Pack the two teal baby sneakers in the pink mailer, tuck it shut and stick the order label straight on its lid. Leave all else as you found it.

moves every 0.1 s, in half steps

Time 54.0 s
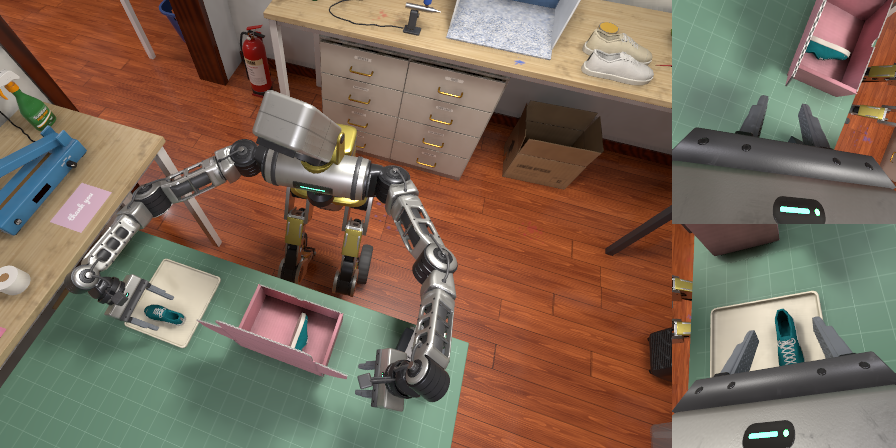C562 R386754313565574482473500404077e369731391 L517727269450586508516500599044e562707329

R529544495500502500500
R523536496
R519530496
R515526496
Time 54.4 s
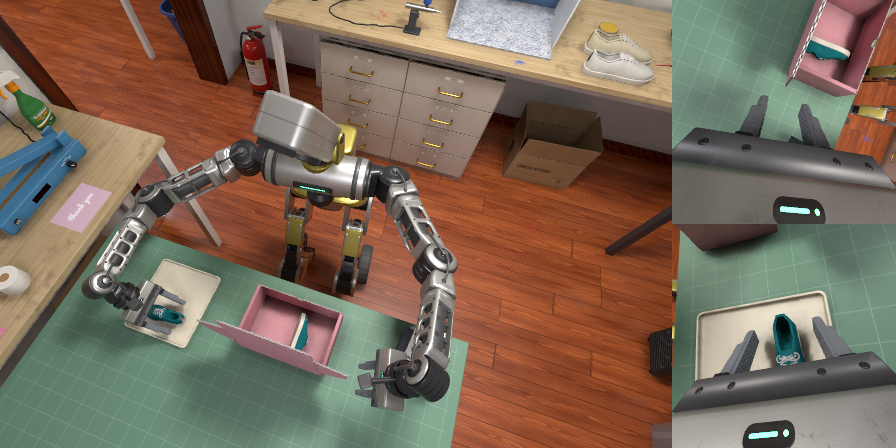C562 R392764312564574482473500404077e369735392 L517727269450586508516500599044e562707329

R508516497
hold
hold
R500500500500500500460
R500500500500500500460
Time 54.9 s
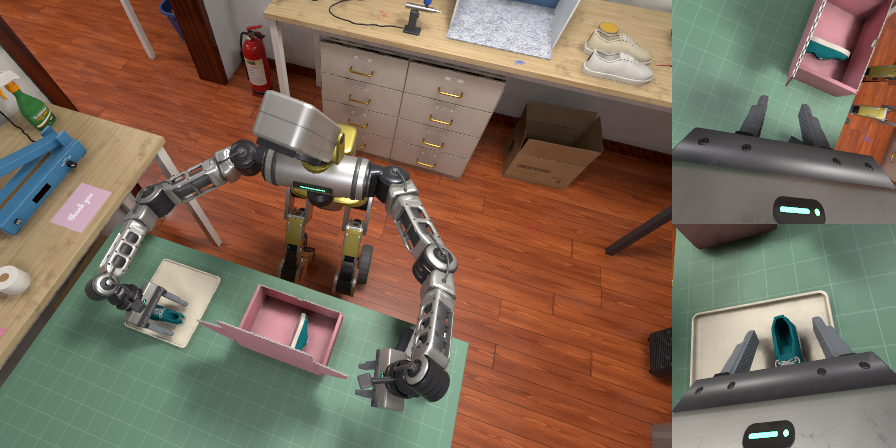C562 R392765312564574482473500404069e369736392 L517727269450586508516500599044e562707329

R500500500500500500460
R500500500500500500462
hold
hold
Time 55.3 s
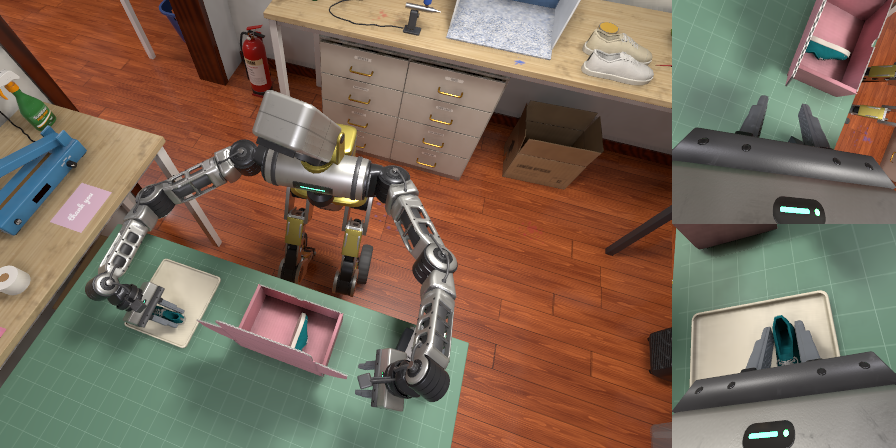C562 R392765312564574482473500404030e369736392 L517727269450586508516500599044e562707329

hold
R502486500500508500500
R506470499500516500500
R508454497498526500500
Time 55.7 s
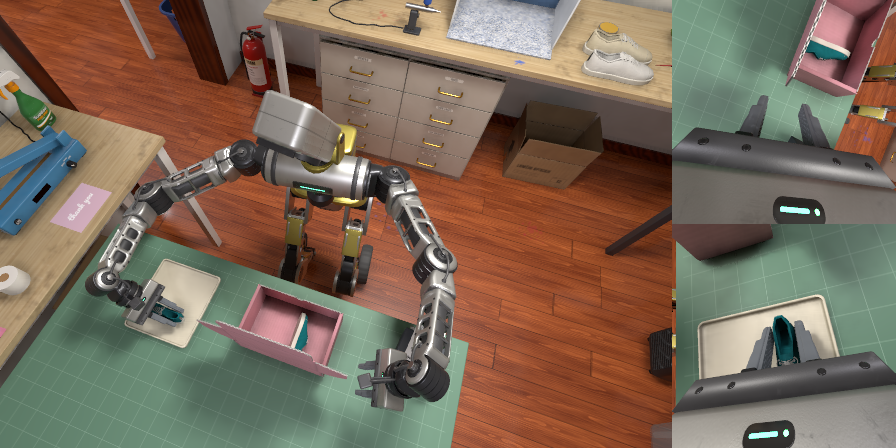C562 R393761312563574476464500407030e368735394 L517727269450586508516500599044e562707329

R512444497498532500500
R522444498500534500500
R532450499500534500500
R544460503498534498500
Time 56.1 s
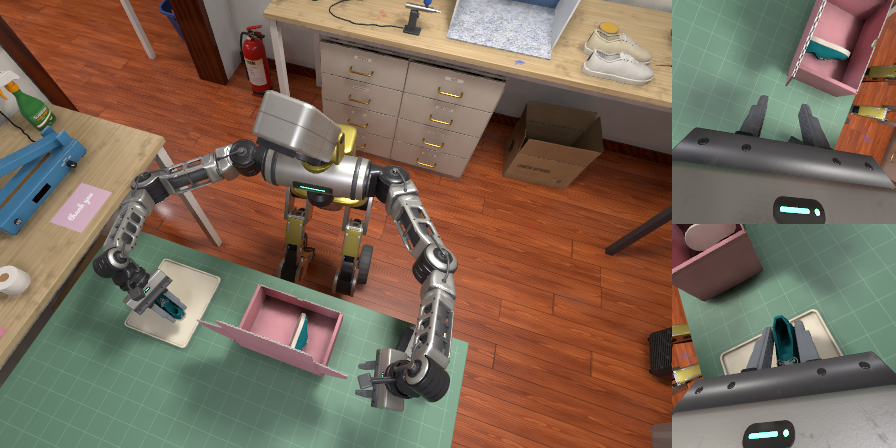C562 R399749312554574460441499419030e365731401 L517727269450586508516500599044e562707329

R554466504498536498500
R560472506500536500500
R564474507500536500500
R564478505500536498500e501482494
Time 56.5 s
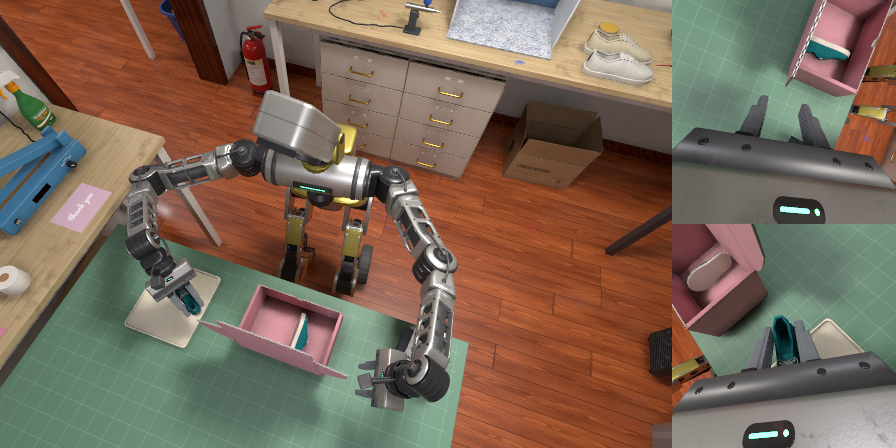C562 R412743313541574446421499438030e364729405 L517727269450586508516500599044e562707329

R562480503500534498500
R562482499500534498500
R561484494500536498500
R562488488500536500500
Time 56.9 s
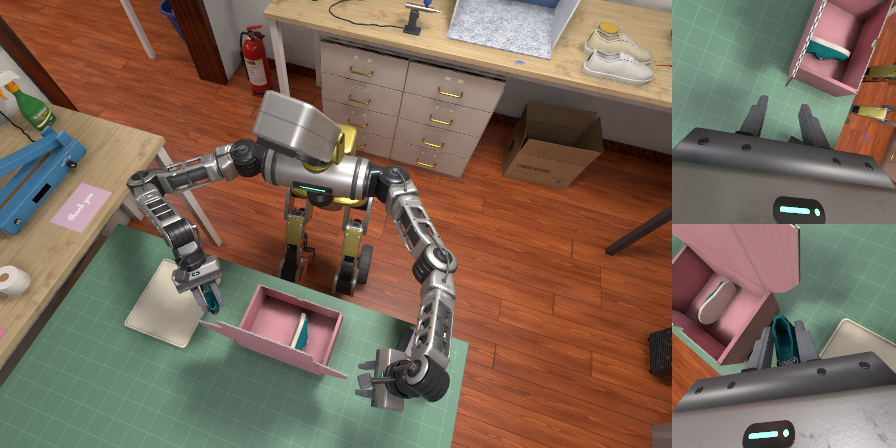C562 R426739312526573437408499461030e366726398 L517727269450587508516500599044e562707329

R562492484500536500500
R560496480500536498500
R559498476498536498500
R559500472498536500500
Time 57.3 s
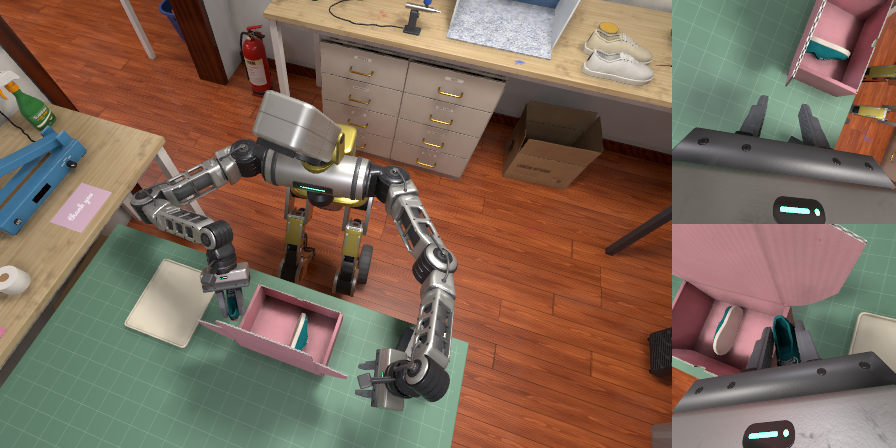C562 R440739308508572432401499487030e374723381 L517727269450587508516500599044e562707329

R560504468500536500500
R560506468500536498500
R558506468500534498500
R558504470498534500500e583478440
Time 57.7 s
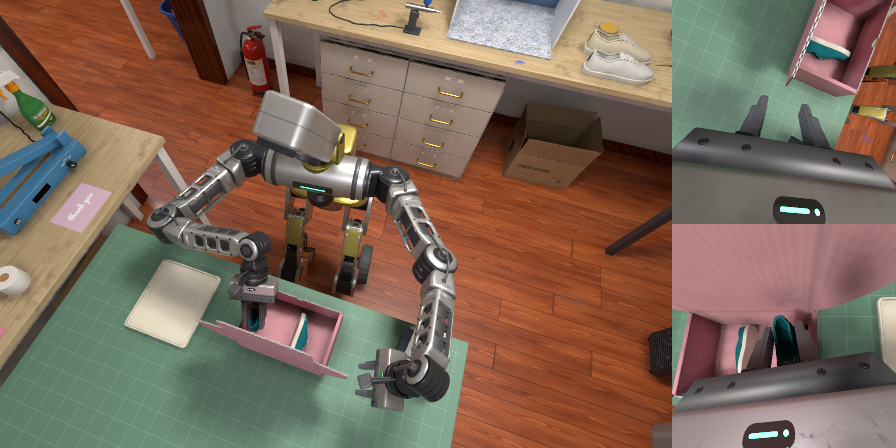C562 R453740300490573432401500514030e391720364 L517727269450587508516500599044e562707329

R555504472498534500500
R545502477498526500500
R530502485500516500500
R515500494500508500500
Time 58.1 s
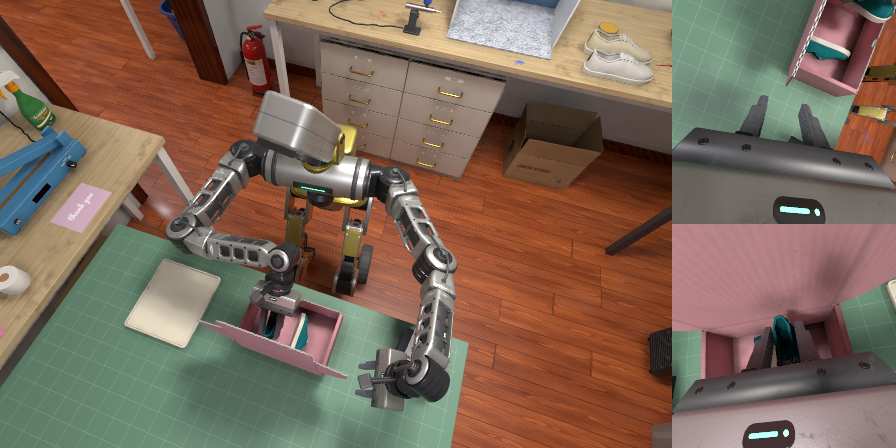C562 R461740296478572434405500531030e406717355 L517727269450586508516500599044e562707329

hold
hold
hold
R498526500504500498500
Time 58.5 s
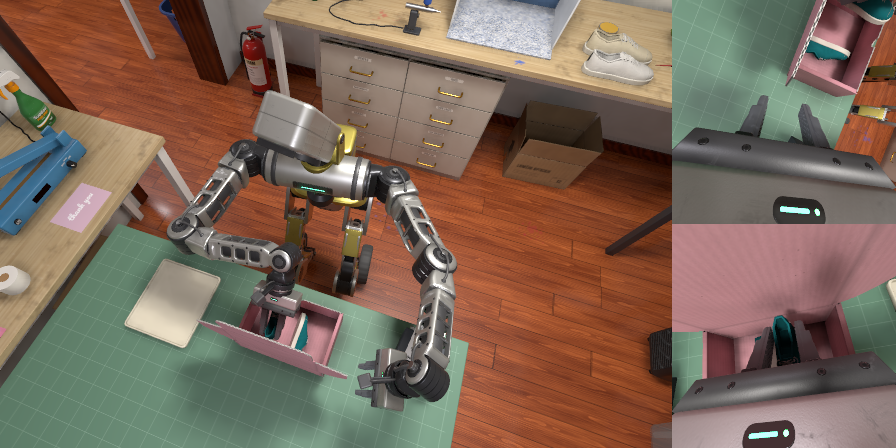C562 R462741296478572434405500532030e407716355 L517727269450586508516500599044e562707329

R494554497506502497500
R492572495508502497500
R492578497510500497500
R494568497508500499500
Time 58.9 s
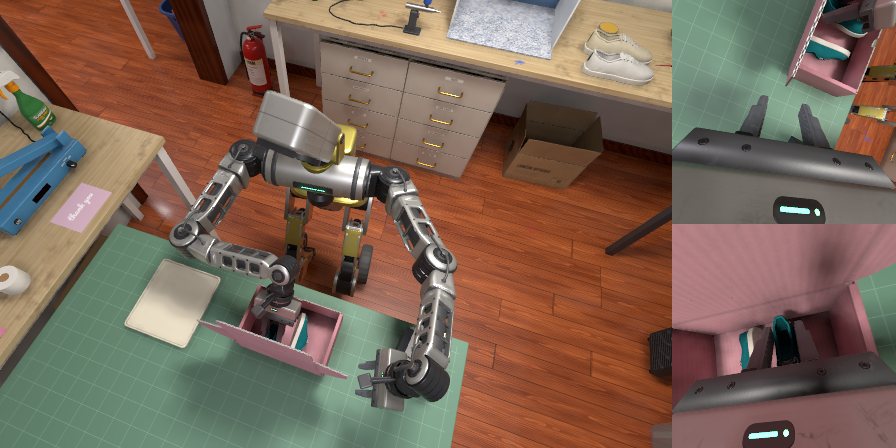C562 R460757295479577440406500533030e406724355 L517727269450586508516500599044e562707329

R496552498504500498500
R498540498
R498534498
R498522498
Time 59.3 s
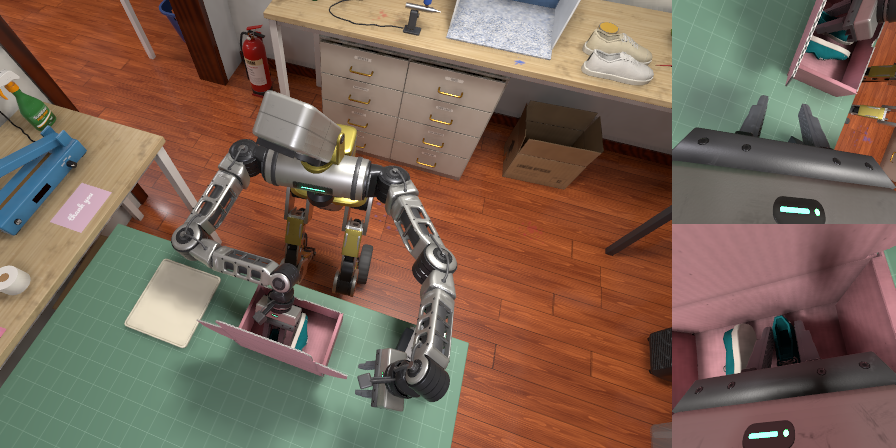C562 R460765295479578440406500533030e405729356 L517727269450586508516500599044e562707329

R498506498500500500528
R500502500
hold
hold
hold
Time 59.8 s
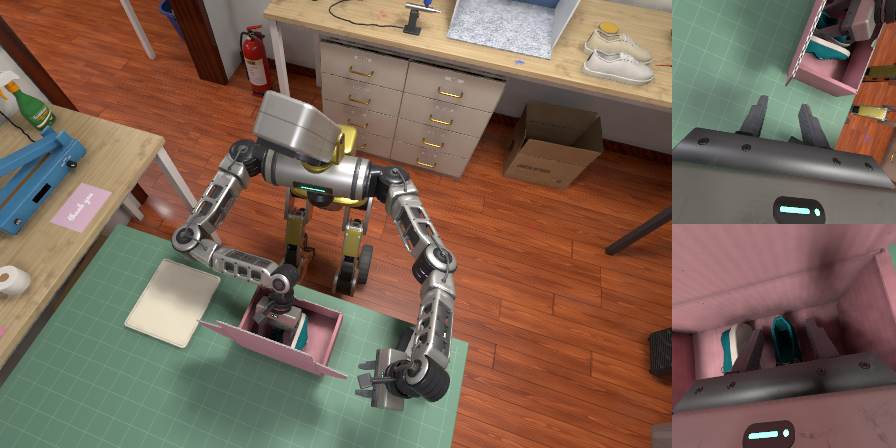C562 R459766295479578440406500533058e405730356 L517727269450586508516500599044e562707329

hold
R501476506
R505448513
R504422523502498500500
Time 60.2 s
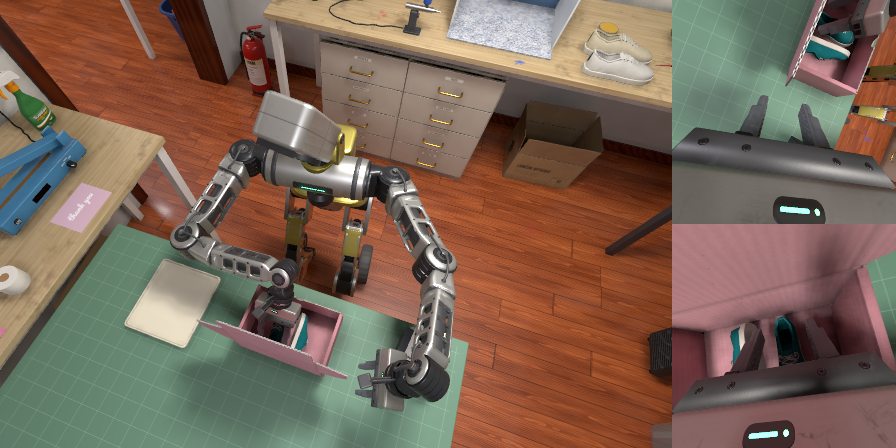C562 R460758297479578441405500532058e405727356 L517727269450586508516500599044e562707329

R497410530502492500500
R476420534504480500500
R458442538506470503486
R448460537506464503500
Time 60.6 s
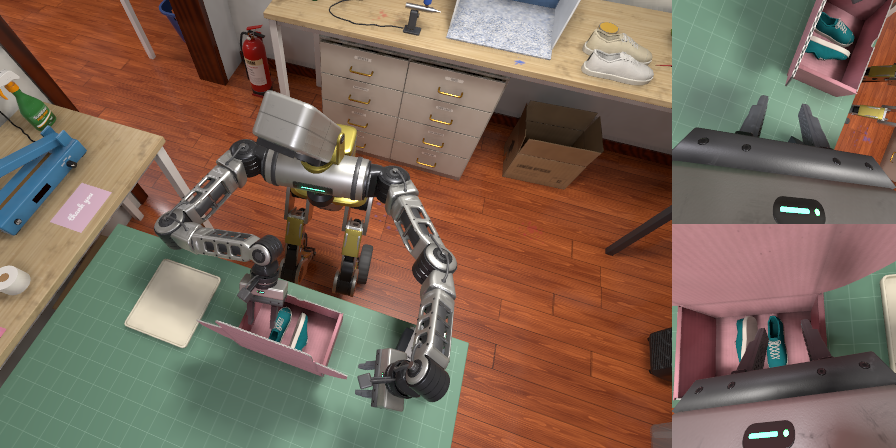C562 R454742304489579440401498515044e397719360 L517727269450586508516500599044e562707329

R446468534506462503500
R444472534506464503500
R444472536508464503500
R446472536508462503500
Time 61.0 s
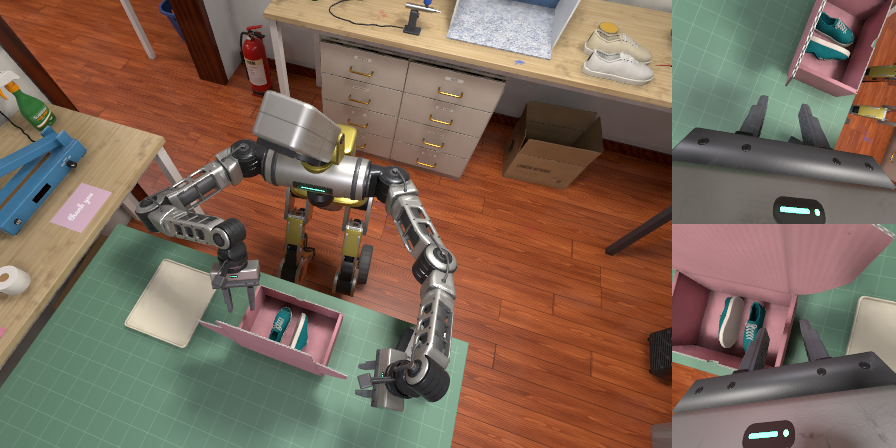C562 R441736312504582443401496487044e382719372 L517727269450586508516500599044e562707329

R446472534506462501500
R444474532506464503500
R443474528508464503500
R444478520508462503500
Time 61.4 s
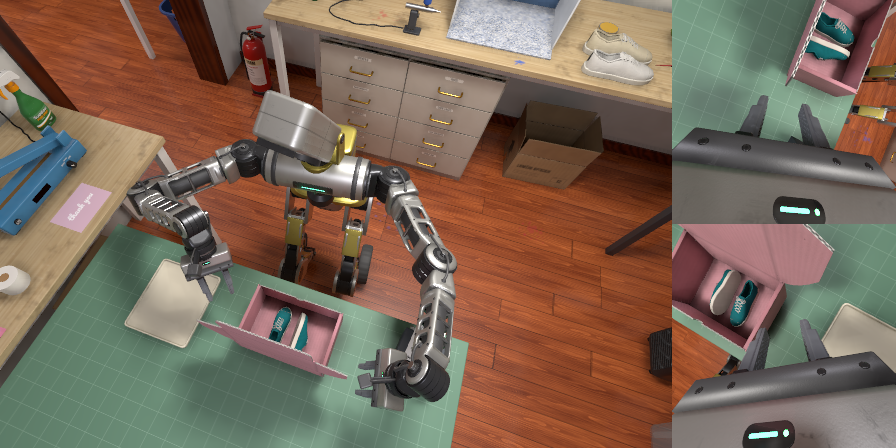C562 R429730319519585451409496459044e372720385 L517727269450586508516500599044e562707329

R442482512508462503500
R442486500506462503500
R443488486506462503500
R453494471508464503500
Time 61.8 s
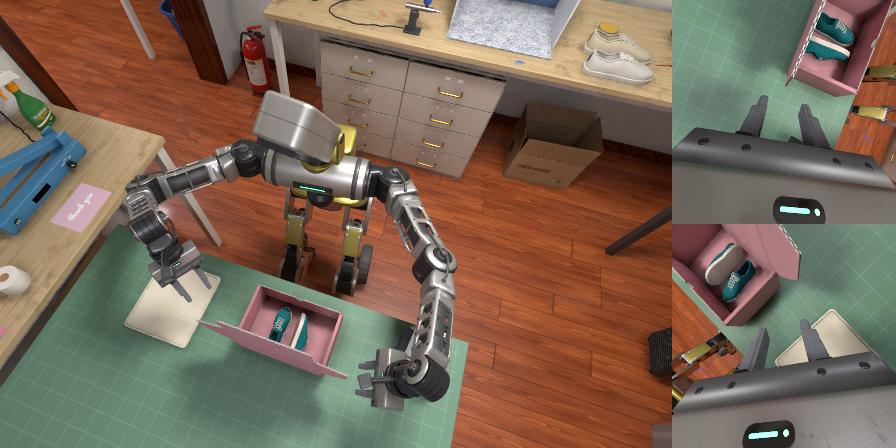C562 R416727318530587462424498435044e369720390 L517727269450586508516500599044e562707329

R468496458506462503500
R492498447506462505500
R508498443506466505500
R515498451504472502500
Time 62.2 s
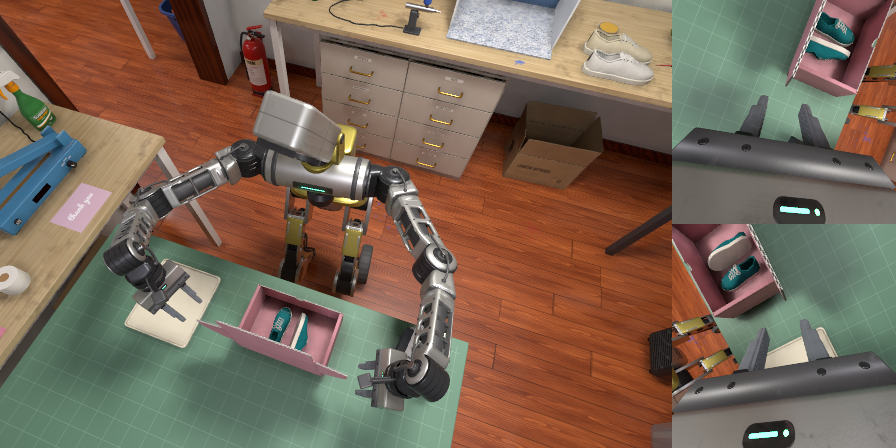C562 R415726307537590476445500416044e376718379 L517727269450587508515500599044e562707329

R512498465502480502500
R506500483
R503500494500498500500
hold
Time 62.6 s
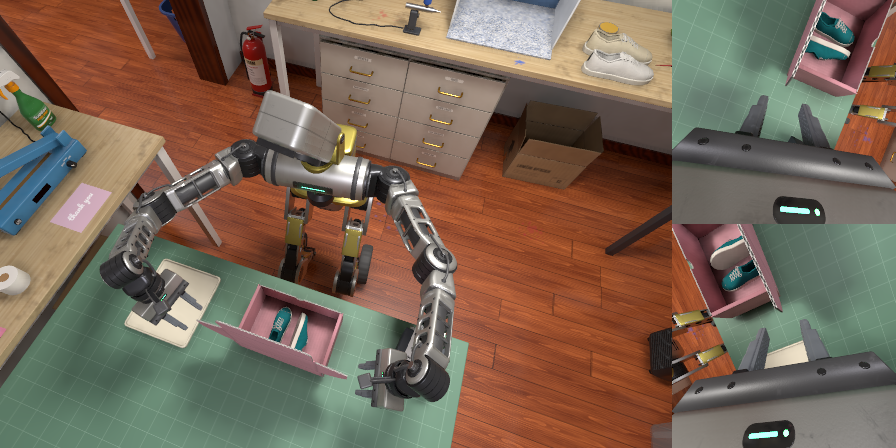C562 R416726303538590479451501413044e381716373 L517727269450586508516500599044e562707329

hold
R513502495 L488502503
R523506490 L475506507
R531508489 L467508511
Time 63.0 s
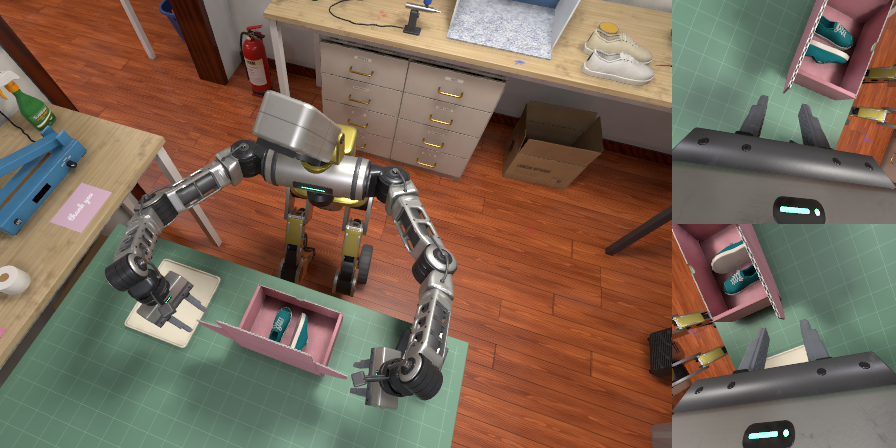C562 R420727302538590479451501413044e382716372 L514728270450587508516500599044e562708329

R534508487 L467508511
R531508489500498500500 L469506509500502500500
R525506491 L475504507e498496500
R515502496 L485502504
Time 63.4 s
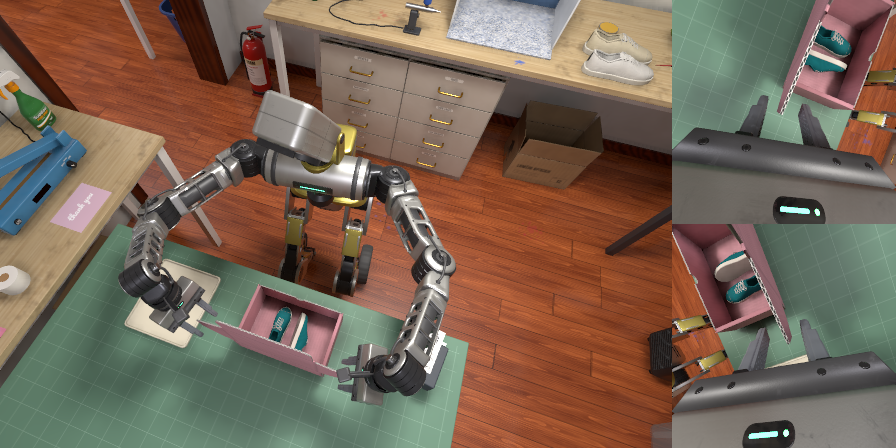C562 R426728300538590479452501412044e385717369 L508729271451587508516500599044e562708329

L496500502
hold
R498500500500500500460 L500500500500500500460
R498500500500500500460 L500500500500500500460
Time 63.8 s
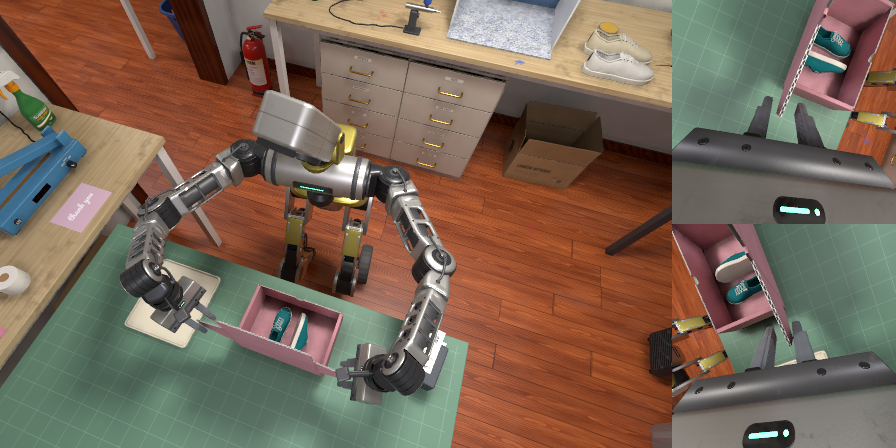C562 R426728300538590479452500412009e385717369 L507729272451587508516500599017e562708329

R500500500500500500476 L500500500500500500468
hold
hold
hold
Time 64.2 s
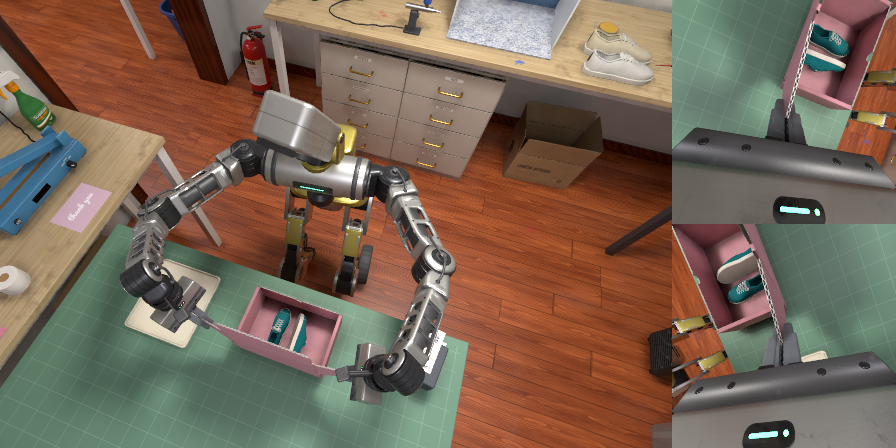C562 R426728300539590479452500412002e385717369 L507729272451587508517500599002e562708329

R502500502500508500500 L502500502500492500500
R504500504500518500500 L501500506500482500500
R505500507500528500500 L501500510500472500500
R507500507500534500500 L499500512500466500500
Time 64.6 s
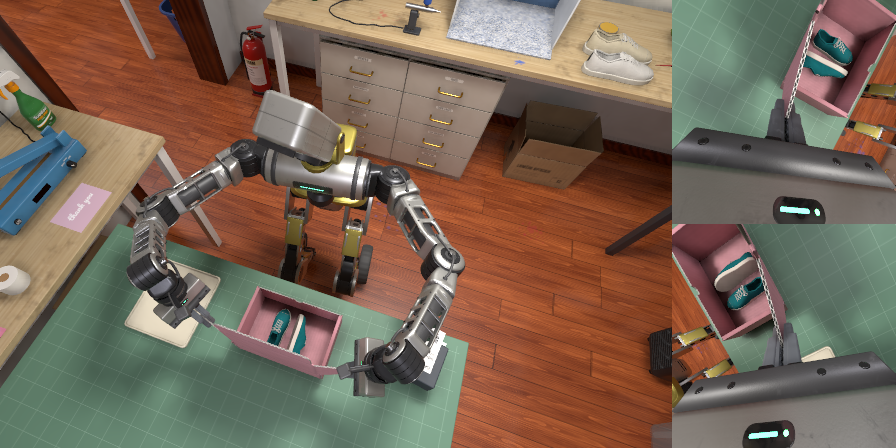C562 R427728301536590475441500419002e383717371 L507729273450586502505500600002e568709330

R509500507500538500500 L497500512500462500500
R511500507500538500500 L497500514500462500500
R513500505500538500500 L495500513500462500500
R513500505500538500500 L493500513500462500500
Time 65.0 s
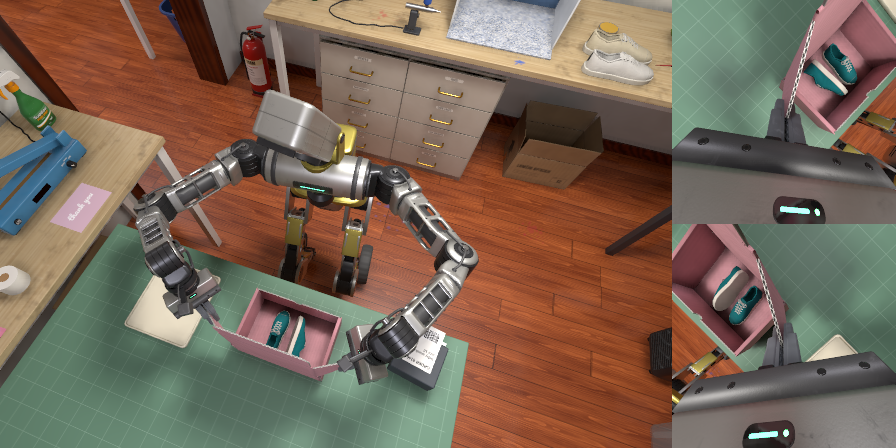C562 R430728303526590464419500442002e381717373 L506729276452586486472500596002e576710334

R514500503500536500500 L491500513500462500500
R514500503502536500500 L489500511500464500500
R516500502502538500500 L489500511502464498500
R516500500500538500500 L487500511500462500500
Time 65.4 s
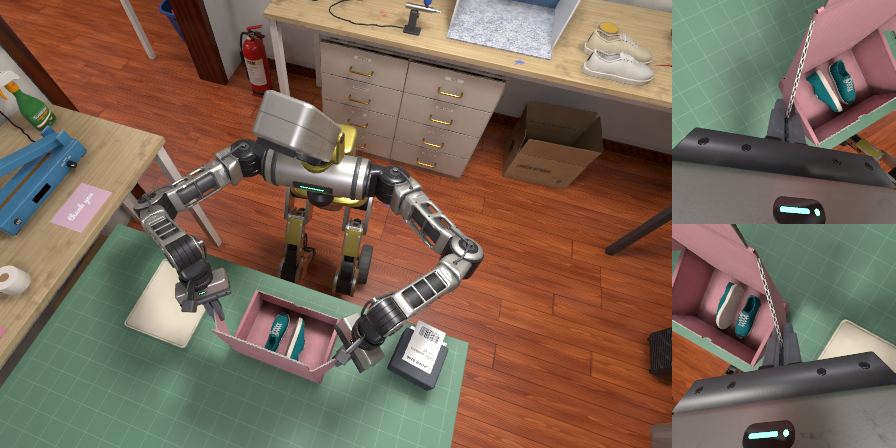C562 R433728303515590459406500467002e382715372 L504729279458587473446500584002e579709336

R516500498500536500500 L487500511500462500500
R518500498500536500500 L485500508500464500500
R518500498500536500500 L483500508500464500500
R517500496500536500500 L483500508500464500500
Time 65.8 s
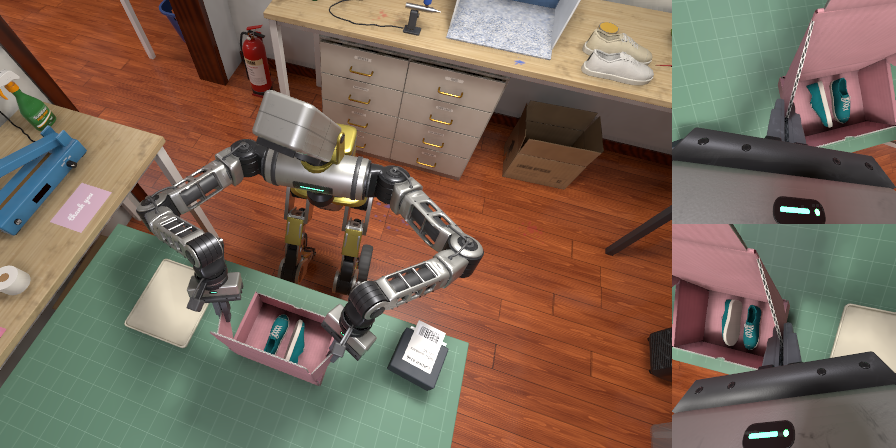C562 R437728303502590456400500495002e386713369 L501729281467586462425500566002e579706336

R517502494500536500500 L481500506500464500500
R517502494498536502500 L481502506498464502500e478480496
R519504494494536501500e524482486 L483504508496464504500e482480498
R519506496490534503500e519476492 L483506508491466505500
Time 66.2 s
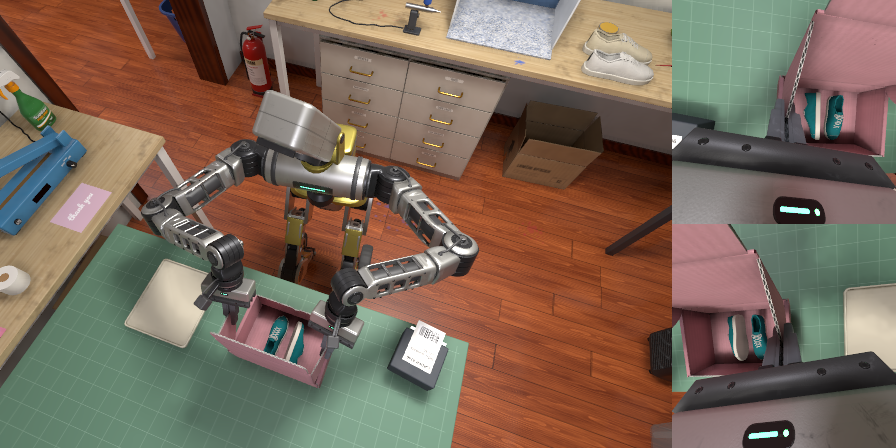C562 R440729301489588454403500523002e392709365 L497730283478585452409500542002e574702335

R516512500483528504500e510478499 L487512509485472506500
R514516503477522506500e502488502 L491516511479478510500
R511520507471514507500 L495520512473484511500
R509524511467508509500 L499524512468492513500
